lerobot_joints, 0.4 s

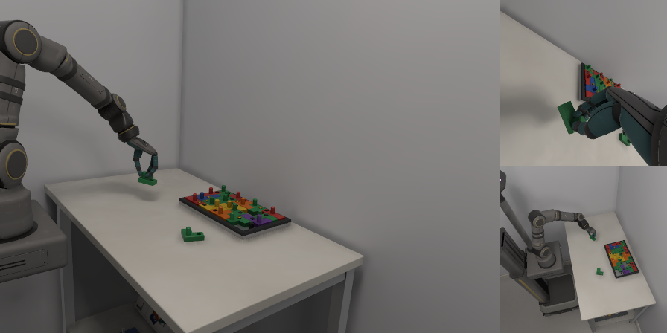R joints -44 9 -21 118 -37 40 81, 456 105 97, -7 4 -100, 85 -52 -8, 6, tips 13 29 104, 20 46 105, 5 49 106. Torso joints 524. Base. Camera -58 -972 435, 64 73 -25, 76 -64 7
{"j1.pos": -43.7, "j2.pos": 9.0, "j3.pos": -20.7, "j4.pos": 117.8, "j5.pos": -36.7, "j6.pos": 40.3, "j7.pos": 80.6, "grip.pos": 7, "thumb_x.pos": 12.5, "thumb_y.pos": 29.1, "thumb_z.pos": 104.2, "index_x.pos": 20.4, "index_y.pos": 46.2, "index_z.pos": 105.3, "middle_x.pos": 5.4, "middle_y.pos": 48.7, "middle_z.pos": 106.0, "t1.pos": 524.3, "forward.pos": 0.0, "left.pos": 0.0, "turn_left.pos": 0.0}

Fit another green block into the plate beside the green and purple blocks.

{"j1.pos": -12.4, "j2.pos": 14.7, "j3.pos": -14.0, "j4.pos": 110.5, "j5.pos": -8.3, "j6.pos": 22.6, "j7.pos": 18.9, "grip.pos": 0, "thumb_x.pos": 12.1, "thumb_y.pos": 34.9, "thumb_z.pos": 102.3, "index_x.pos": 19.8, "index_y.pos": 43.9, "index_z.pos": 104.4, "middle_x.pos": 5.0, "middle_y.pos": 45.2, "middle_z.pos": 104.5, "t1.pos": 524.3, "forward.pos": 0.0, "left.pos": 0.0, "turn_left.pos": 0.0}
